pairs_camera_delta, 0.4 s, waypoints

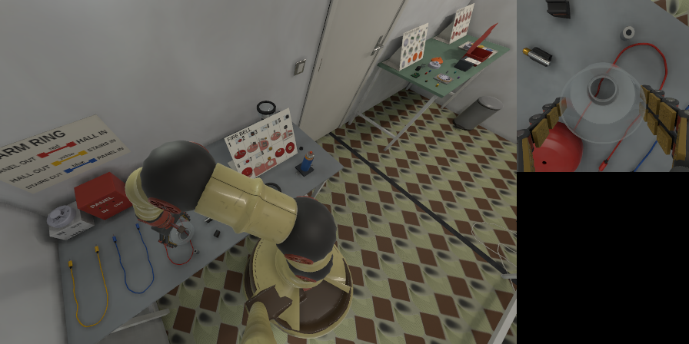R -362 275 828, -1 53 85, -39 78 -49, 108. Base. Camera 932, 1 -53 -84

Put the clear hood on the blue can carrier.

position x=+37 y=-45 z=-28 rotation rx=+0.1 ry=-3.6 rz=-5.6 grip=-8 | base forward=+0 left=+0 turn_left=+0.0
